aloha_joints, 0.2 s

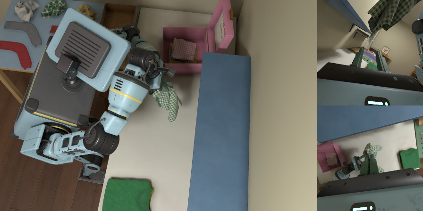R joints 161 8 -84 70 104 -103 65, 513 -10 1262, 41 1 -91, 0 -100 -1, 3. L joints 73 46 -55 118 156 -11 -73, 503 39 1024, 33 -92 22, -91 -26 32, 36. Torso joints 366. Base. Camera 578 -639 2399, -7 43 -90, 99 13 -1
[1.281, 0.808, -0.954, 2.056, 2.730, -0.196, -1.275, 0.33, 2.814, 0.139, -1.467, 1.228, 1.812, -1.797, 1.134, 0.03, 0.366, 0.000, 0.000, 0.000]

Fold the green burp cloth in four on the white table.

[1.285, 0.804, -0.954, 2.056, 2.729, -0.192, -1.270, 0.33, 2.818, 0.135, -1.465, 1.216, 1.812, -1.802, 1.128, 0.05, 0.366, 0.000, 0.000, 0.000]
